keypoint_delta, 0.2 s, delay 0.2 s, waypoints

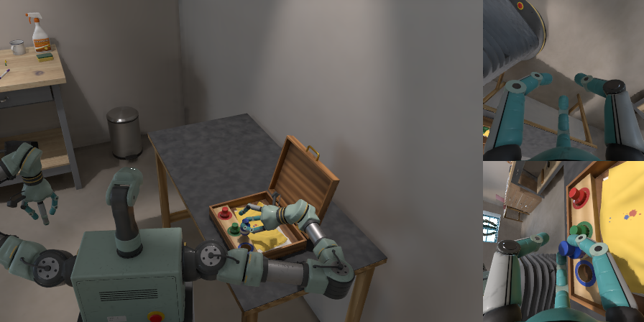R 47 1093 1208, -78 50 37, 45 87 -22, 32, tips 0 -34 147, 18 6 150, -18 6 150. L -640 998 1106, 0 100 -1, -100 0 0, 42, tips 0 29 147, 25 -15 147, -25 -14 147. Base. Camera 1217, 1 56 83, 100 -3 0

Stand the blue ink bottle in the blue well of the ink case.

R500500470507513497493487503t500500500i485498495m515498495 L501500500499500500499500499t500500500i500500500m501500500 B500500501
